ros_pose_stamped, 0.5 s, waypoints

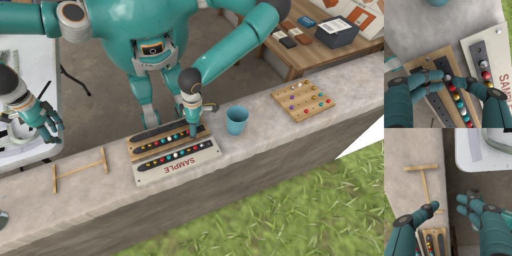R 381 -398 123, -1 1 -100, -100 0 1, 33, tips 0 -25 145, 12 24 146, -12 24 147. L 478 34 34, 0 1 -100, 91 -42 -1, 14, tips 0 16 129, 12 -15 130, -12 -15 131. Base. Camera 901 -101 679, -55 16 -82, 36 93 -5
right_pose: {position: {x: 0.3808, y: -0.3977, z: 0.1225}, orientation: {x: -0.706, y: 0.708, z: 0.007, w: 0.002}}
right_gripper: {position: 0.0326}
right_thumb: {thumb_x: 0.0000, thumb_y: -0.0254, thumb_z: 0.1451}
right_index: {index_x: 0.0115, index_y: 0.0242, index_z: 0.1463}
right_middle: {middle_x: -0.0115, middle_y: 0.0244, middle_z: 0.1466}
left_pose: {position: {x: 0.4781, y: 0.0338, z: 0.0341}, orientation: {x: -0.843, y: -0.539, z: 0.000, w: 0.003}}
left_gripper: {position: 0.0138}
left_thumb: {thumb_x: 0.0000, thumb_y: 0.0158, thumb_z: 0.1293}
left_index: {index_x: 0.0115, index_y: -0.0151, index_z: 0.1303}
left_middle: {middle_x: -0.0115, middle_y: -0.0150, middle_z: 0.1306}
base: {forward: 0.0000, left: 0.0000, turn_left: 0.000}

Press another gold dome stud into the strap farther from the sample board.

right_pose: {position: {x: 0.3815, y: -0.3979, z: 0.1223}, orientation: {x: -0.706, y: 0.708, z: 0.007, w: 0.002}}
right_gripper: {position: 0.0336}
right_thumb: {thumb_x: 0.0000, thumb_y: -0.0262, thumb_z: 0.1451}
right_index: {index_x: 0.0115, index_y: 0.0236, index_z: 0.1464}
right_middle: {middle_x: -0.0115, middle_y: 0.0245, middle_z: 0.1465}
left_pose: {position: {x: 0.4737, y: 0.0783, z: 0.0941}, orientation: {x: -0.843, y: -0.539, z: 0.000, w: 0.003}}
left_gripper: {position: 0.0141}
left_thumb: {thumb_x: 0.0000, thumb_y: 0.0159, thumb_z: 0.1295}
left_index: {index_x: 0.0115, index_y: -0.0148, index_z: 0.1301}
left_middle: {middle_x: -0.0115, middle_y: -0.0145, middle_z: 0.1304}
base: {forward: -0.0006, left: -0.0004, turn_left: 0.000}
